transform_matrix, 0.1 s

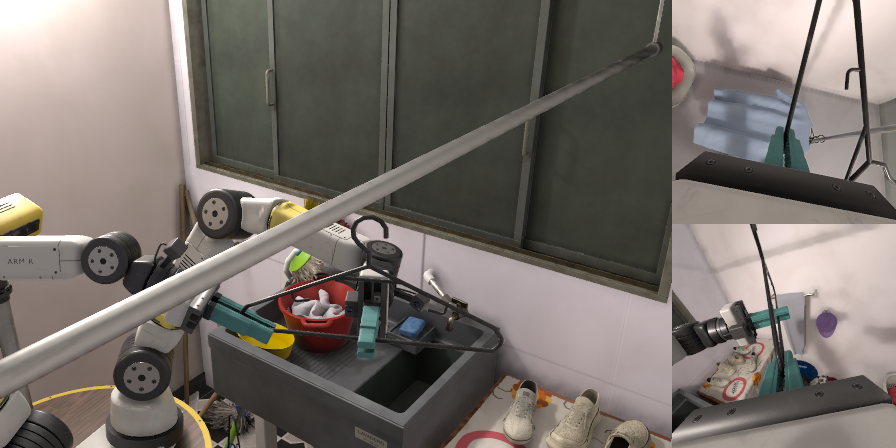R 515 -7 847, 86 28 -42, 30 -95 -1, 6. L 673 25 850, 34 -94 0, 0 0 100, 5. Camera 1021 -746 1421, -42 81 -40, 89 46 0
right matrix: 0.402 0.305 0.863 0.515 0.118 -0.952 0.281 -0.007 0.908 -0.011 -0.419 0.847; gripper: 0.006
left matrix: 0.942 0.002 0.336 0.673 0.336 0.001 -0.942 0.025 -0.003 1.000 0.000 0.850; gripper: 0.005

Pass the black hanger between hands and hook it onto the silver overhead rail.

right matrix: 0.403 0.304 0.863 0.515 0.118 -0.953 0.280 -0.007 0.908 -0.011 -0.419 0.847; gripper: 0.000
left matrix: 0.942 0.003 0.336 0.673 0.336 0.001 -0.942 0.026 -0.004 1.000 0.000 0.850; gripper: 0.041
